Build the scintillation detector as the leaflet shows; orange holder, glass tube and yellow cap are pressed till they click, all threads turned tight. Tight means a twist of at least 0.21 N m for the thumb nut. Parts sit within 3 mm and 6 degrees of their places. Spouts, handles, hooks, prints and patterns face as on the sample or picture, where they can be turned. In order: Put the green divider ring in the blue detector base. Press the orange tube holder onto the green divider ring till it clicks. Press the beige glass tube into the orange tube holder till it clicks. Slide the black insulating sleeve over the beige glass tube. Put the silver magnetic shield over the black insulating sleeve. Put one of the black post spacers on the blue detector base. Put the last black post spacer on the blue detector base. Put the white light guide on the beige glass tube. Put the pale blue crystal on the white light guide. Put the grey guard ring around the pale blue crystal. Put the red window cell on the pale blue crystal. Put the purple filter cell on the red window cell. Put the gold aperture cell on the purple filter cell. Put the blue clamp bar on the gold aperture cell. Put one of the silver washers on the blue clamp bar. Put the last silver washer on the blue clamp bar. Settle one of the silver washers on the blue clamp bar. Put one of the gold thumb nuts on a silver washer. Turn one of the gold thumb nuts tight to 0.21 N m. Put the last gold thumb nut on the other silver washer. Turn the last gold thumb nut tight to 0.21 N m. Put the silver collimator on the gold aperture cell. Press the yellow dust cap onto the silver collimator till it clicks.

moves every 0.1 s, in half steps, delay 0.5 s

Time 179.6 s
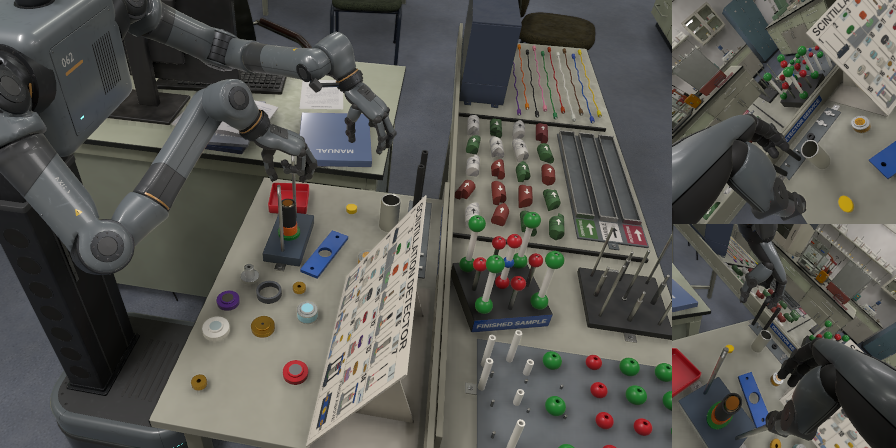C541 R476679491500600503599500514044t516516623i526577624m506577625r487541566e401671424 L522688532499600500411499546061t517492624i527415625m506414625r487460566e428657595

R495480394498486499500 L515540488
R495480394498486499500 L505516496499496497500
R495482394497488501500 L499504502500498500500
R495484394499488502500 L499500502
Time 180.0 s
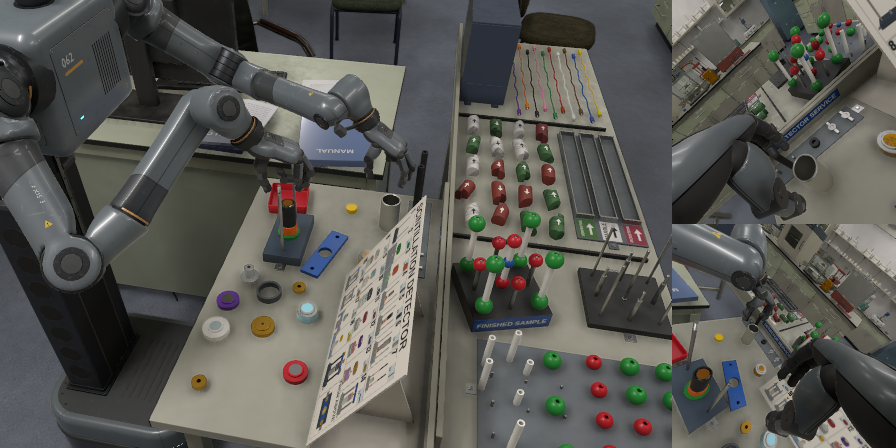C541 R475671470500600502597500525044t516516623i526577624m506577625r487541566e394668412 L533704520499600500403499524061t517492624i527415625m506414625r487460566e434662578

R495484394500488500500
R496484392498488499500
R495484394497488501500
R494484399499488502500
